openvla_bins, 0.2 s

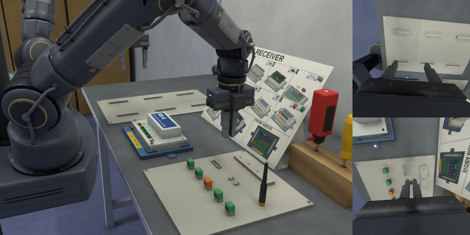R 134 38 846, 0 93 36, 93 -14 35, 8. L -159 -194 1240, 0 93 37, 93 -14 34, 72. Base. Camera 443, 0 -93 -37

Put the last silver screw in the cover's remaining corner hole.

95 117 157 128 128 128 0 128 128 128 128 128 128 167 128 128 128
